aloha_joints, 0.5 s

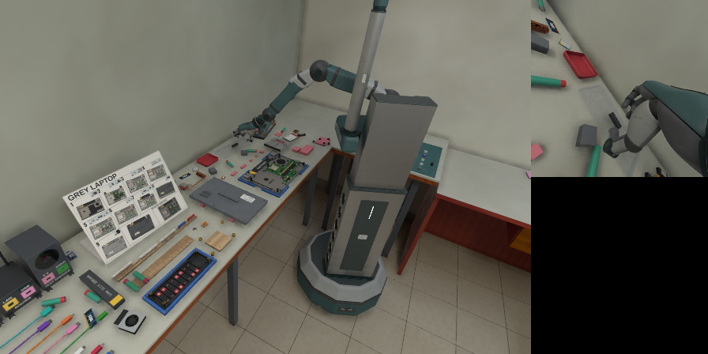R joints -73 68 76 -11 -7, 256 686 893, 12 15 -98, 20 97 17, 29, tips 16 17 107, 16 77 107, 6 44 74. Torso joints 771. Base. Camera -1271 510 1737, 81 1 -58, 6 -100 5
[-1.277, 1.191, 1.329, -0.200, -0.116, 0.30, 0.016, 0.017, 0.107, 0.016, 0.077, 0.107, 0.006, 0.044, 0.074, 0.771, 0.000, 0.000, 0.000]

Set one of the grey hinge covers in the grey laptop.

[-1.295, 1.181, 1.334, -0.158, -0.460, 0.30, 0.016, 0.016, 0.106, 0.016, 0.078, 0.107, 0.006, 0.043, 0.073, 0.771, 0.000, 0.000, -0.001]
